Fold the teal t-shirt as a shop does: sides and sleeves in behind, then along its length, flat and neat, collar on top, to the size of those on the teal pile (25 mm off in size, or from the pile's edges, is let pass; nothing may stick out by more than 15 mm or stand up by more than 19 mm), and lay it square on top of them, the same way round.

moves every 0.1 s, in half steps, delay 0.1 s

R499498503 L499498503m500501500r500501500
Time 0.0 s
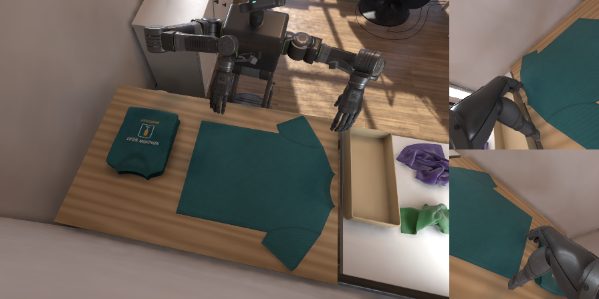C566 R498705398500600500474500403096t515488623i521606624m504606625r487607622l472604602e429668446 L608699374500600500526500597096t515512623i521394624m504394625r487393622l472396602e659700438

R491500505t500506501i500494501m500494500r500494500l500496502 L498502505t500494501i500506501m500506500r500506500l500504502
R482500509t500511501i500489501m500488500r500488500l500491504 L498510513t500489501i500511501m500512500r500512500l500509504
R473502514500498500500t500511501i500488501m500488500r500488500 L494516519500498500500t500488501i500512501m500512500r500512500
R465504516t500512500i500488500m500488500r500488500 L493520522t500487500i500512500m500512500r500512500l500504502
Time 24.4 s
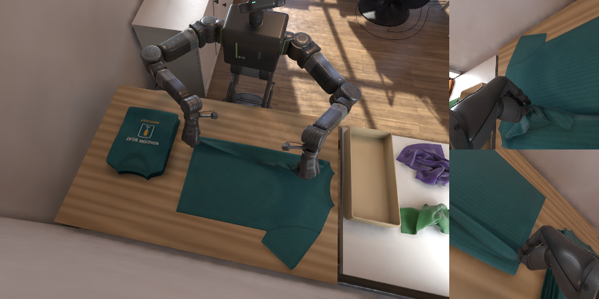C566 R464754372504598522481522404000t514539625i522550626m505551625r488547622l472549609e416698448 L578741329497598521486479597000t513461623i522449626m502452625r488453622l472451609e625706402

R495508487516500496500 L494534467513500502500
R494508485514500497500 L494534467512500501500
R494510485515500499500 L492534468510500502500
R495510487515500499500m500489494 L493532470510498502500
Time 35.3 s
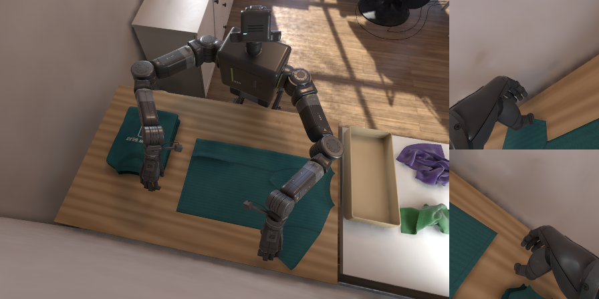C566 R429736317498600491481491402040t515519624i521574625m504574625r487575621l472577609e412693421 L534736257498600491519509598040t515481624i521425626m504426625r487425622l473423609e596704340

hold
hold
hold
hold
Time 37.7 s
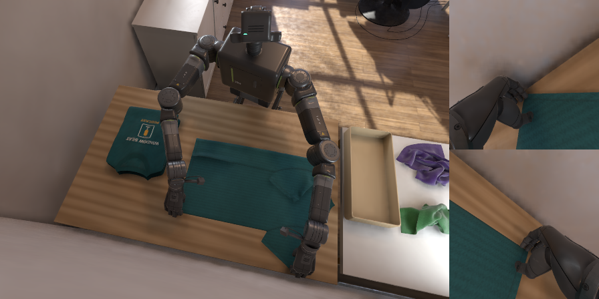C566 R450762295500600500481500402032t515523624i521570626m504570625r487571621l472573609e439706398 L569762241500600500520500598032t515476624i521430625m504430625r487429622l473427609e596713341

L500496504
R499498503 L500498504
R499504503 L500504504
R499510503 L499508503
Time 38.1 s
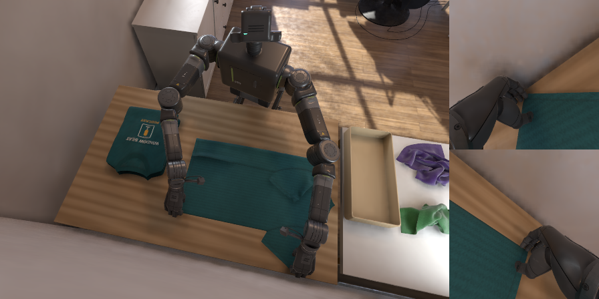C566 R450762295500600500481500402032t515523624i521570626m504570625r487571621l472573609e439706398 L569762241500600500520500598032t515476624i521430625m504430625r487429622l473427609e596713341

R499512503 L499510503
R500510504 L497508504
R500504504
L500504504
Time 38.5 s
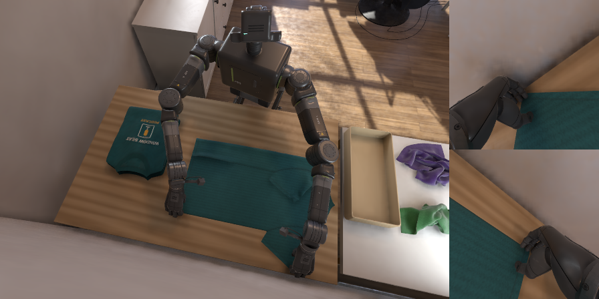C566 R450764296500600499481500402032t515524624i521570626m504570625r487571621l472573609e439707397 L569764241500600500520500598032t515476624i521430625m504430625r487429622l473427609e595714341

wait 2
Lt500501500
hold
R500504504t500504500i500494499m500495500r500495500l500495500 L498504505t500496500i500505500m500504500r500505500l500505500
R501504506 L500504509
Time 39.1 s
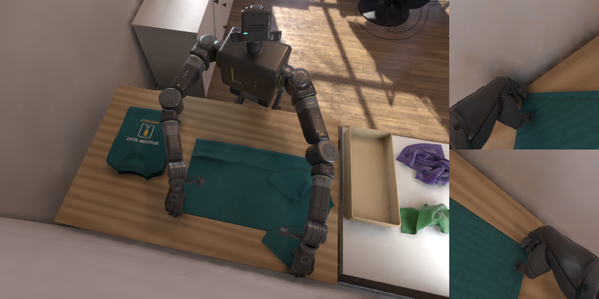C566 R450764296500600500481500402030t515524624i521569626m504569625r487570621l472572609e440708397 L569764241500600499520501598031t515476624i521430625m504431625r487430622l473428609e595714341

R500504509t500504500i500494500l500495500 L501504511i500505500m500504500r500505500l500505500
R500504509t500504500i500496500m500495500r500495500l501495500 L501504511t501496500i500505500m500505500r500505500l500505500e510496502
R500504509t500503500i500496500l501495500 L501504511t500496500i500505500r500505500l500505500e510496502
R500504509t500503500i500495500m500495500r500495500l500495500 L501504511i500505500m500505500r500505500l500505500
